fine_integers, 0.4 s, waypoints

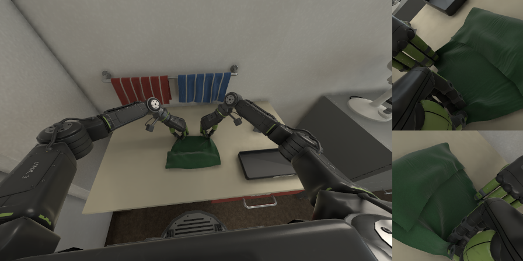R 512 -112 807, 0 0 -100, -15 99 0, 0, tips 15 39 124, 20 52 126, 4 50 125, -12 47 122, -28 49 109. L 523 38 794, 0 -2 -100, 20 98 -2, 0, tips 16 -43 121, 21 -57 124, 4 -58 124, -13 -57 122, -28 -59 109. Base. Head -6 50. Camera 100 -8 1357, 63 -6 -77, -10 -100 0
51204,-11189,80712,2297,-31325,-44,0,1477,3934,12369,2023,5221,12585,397,4993,12481,-1235,4728,12182,-2807,4881,10925,52340,3776,79391,3090,31197,-375,0,1603,-4270,12079,2102,-5667,12390,399,-5819,12355,-1260,-5714,12162,-2764,-5902,10936,0,0,0,-988,8797

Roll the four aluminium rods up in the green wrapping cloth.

51204,-11205,80714,2299,-31327,-40,0,1690,5921,11566,1967,3878,12042,447,4486,12195,-1235,4750,12181,-2798,4877,10925,52274,3777,79543,3086,31195,-376,0,1711,-5283,11681,2015,-4871,12091,387,-5448,12273,-1261,-5439,12165,-2768,-5638,10935,-1,-4,0,-971,8792
